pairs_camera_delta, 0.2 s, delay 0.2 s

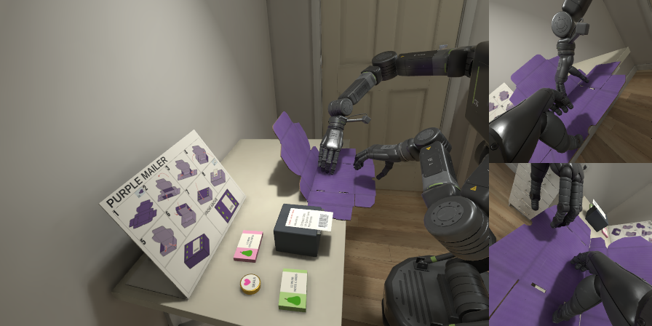R 347 6 1088, 1 86 50, -40 47 -79, 96, tips 15 -9 124, 22 105 124, 4 100 124, -12 102 122, -28 100 105. L 435 25 956, -13 73 67, 69 55 -47, 54, tips 15 -12 125, 21 -82 125, 4 -82 125, -12 -82 122, -28 -85 109. Base. Camera 1382, -14 -88 -45

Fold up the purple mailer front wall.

R: position x=+5 y=+11 z=+6 rotation rx=+1.9 ry=+0.5 rz=-1.9 grip=-3 thumb thumb_x=+0 thumb_y=+3 thumb_z=+1 index index_x=-1 index_y=-4 index_z=+2 middle middle_x=+1 middle_y=+5 middle_z=+2 ring ring_x=+0 ring_y=+1 ring_z=+0 little little_x=+0 little_y=+2 little_z=+0 | L: position x=-3 y=+1 z=-1 grip=-1 thumb thumb_x=+0 thumb_y=+0 thumb_z=+0 index index_x=+0 index_y=+0 index_z=+0 middle middle_x=+0 middle_y=+0 middle_z=+0 ring ring_x=+0 ring_y=+0 ring_z=+0 little little_x=+0 little_y=+0 little_z=+0 | base forward=+0 left=+0 turn_left=+0.0
